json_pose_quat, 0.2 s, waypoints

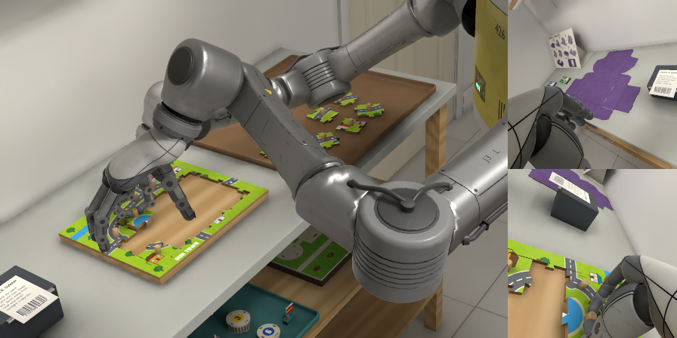R 766 -219 838, 2 1 -100, 93 36 2, 0, tips 18 38 122, 19 63 124, 7 47 73, -11 45 66. L 694 223 1111, -1 0 -100, -97 -26 1, 104, tips 9 10 133, 25 -112 135, 6 -113 135, -11 -113 131. Base. Camera 569 1200 1764, -3 -85 -52, -99 9 -10
{"right": {"position": [0.766, -0.219, 0.838], "rotation": [0.004, 0.564, 0.825, 0.008], "gripper": 0.000, "thumb": [0.018, 0.038, 0.122], "index": [0.019, 0.063, 0.124], "middle": [0.007, 0.047, 0.073], "ring": [-0.011, 0.045, 0.066]}, "left": {"position": [0.694, 0.223, 1.111], "rotation": [0.002, 0.793, -0.609, -0.002], "gripper": 0.104, "thumb": [0.009, 0.010, 0.133], "index": [0.025, -0.112, 0.135], "middle": [0.006, -0.113, 0.135], "ring": [-0.011, -0.113, 0.131]}, "base": [0.000, 0.000, 0.000]}

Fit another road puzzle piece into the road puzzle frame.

{"right": {"position": [0.767, -0.220, 0.838], "rotation": [0.006, 0.566, 0.824, 0.006], "gripper": 0.001, "thumb": [0.018, 0.041, 0.121], "index": [0.020, 0.060, 0.123], "middle": [0.007, 0.047, 0.074], "ring": [-0.011, 0.044, 0.066]}}
